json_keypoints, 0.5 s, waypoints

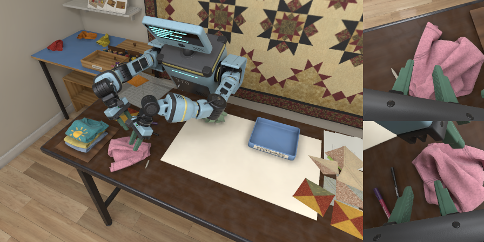R 645 -35 129, -7 45 -89, 100 -1 -8, 36. L 722 52 108, 44 -23 -87, -43 -90 2, 33. Base. Camera 1218 603 900, -63 -38 -68, -51 86 -1
{"right": {"points": [653.5, -88.9, 236.2, 617.3, -35.1, 131.4, 673.4, -35.5, 126.9]}, "left": {"points": [669.8, 79.3, 212.5, 710.9, 28.2, 108.6, 733.6, 75.8, 107.5]}, "base": [0.0, 0.0, 0.000]}

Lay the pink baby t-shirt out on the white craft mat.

{"right": {"points": [653.8, -71.4, 204.5, 608.8, -20.2, 101.9, 663.4, -7.1, 99.8]}, "left": {"points": [670.3, 77.5, 187.3, 711.6, 26.6, 83.3, 734.1, 74.8, 82.3]}}
